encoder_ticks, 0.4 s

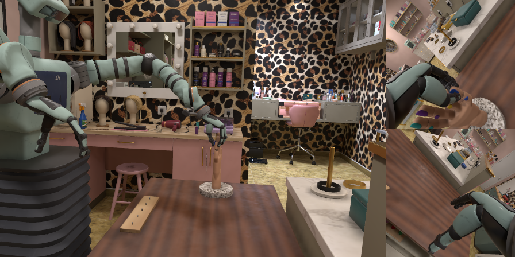R joints 13 147 -33 143 62 -14 83, 323 -366 291, 0 0 -100, 100 0 0, 81, tips 13 -10 103, 18 89 104, 3 90 105. L joints 99 52 -110 83 77 -38 74, 628 181 209, 7 -1 -100, -98 16 -7, 7, tips 12 -28 104, 20 -48 105, 6 -48 105. Torso joints 312. Base. Camera 669 -958 443, -11 98 -15, 99 12 3
2199,3718,1669,3678,2755,1892,2996,81,13,-10,103,18,89,104,3,90,105,3170,2636,797,2995,2923,1614,2893,7,12,-28,104,20,-48,105,6,-48,105,312,0,0,2048

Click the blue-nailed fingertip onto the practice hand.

2189,3717,1678,3674,2759,1891,2996,81,13,-10,103,18,89,104,3,90,105,3149,2624,798,2982,2902,1625,2900,0,15,-53,93,18,-35,100,4,-36,100,312,0,0,2048
